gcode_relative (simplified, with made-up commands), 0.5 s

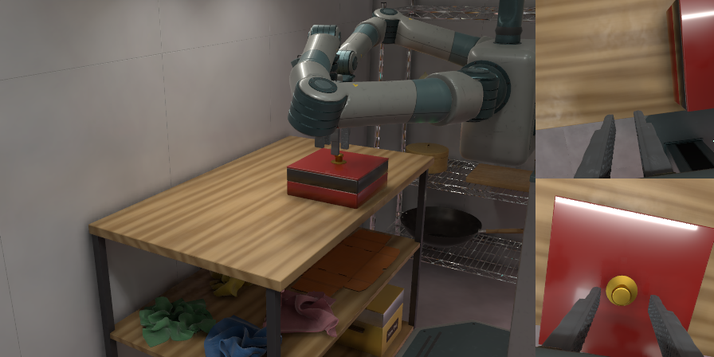R 489 68 136, 0 0 -100, 5 -100 0, 64. L 420 320 227, 0 0 -100, 1 -100 0, 26. Base. Camera -257 1650 637, 51 -80 -33, -85 -53 -1

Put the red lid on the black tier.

T1 G91 G1 X-18.4 Y-107.1 Z28.8
T2 G91 G1 X0.0 Y-0.3 Z0.1
